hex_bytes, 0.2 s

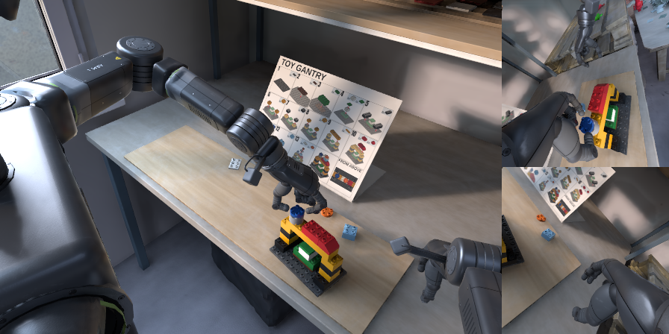R 346 617 398, 0 100 0, 38 0 92, 54, tips 14 12 124, 23 80 125, 6 81 125, -10 40 66, -21 39 59. L 103 570 542, 2 100 1, -99 2 15, 21, tips 17 -21 106, 18 -71 108, 6 -44 69, -10 -41 62, -21 -40 55. Base. Camera 705, 0 63 78, 100 0 0

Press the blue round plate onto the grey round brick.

8008008008008008007108008008008008008008008008008008008008008008007F77FC7C7800800800C817F47FD8007F37F780080080082D80180281A7F680D810800800800
